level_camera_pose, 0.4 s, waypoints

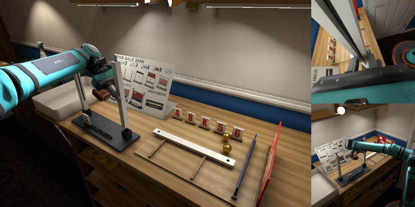R -151 366 662, 62 62 -48, -61 0 -79, 24. Base. Camera 600, -2 52 85, 100 4 0
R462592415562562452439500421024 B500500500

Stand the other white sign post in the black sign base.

R462594416562561451438500421000
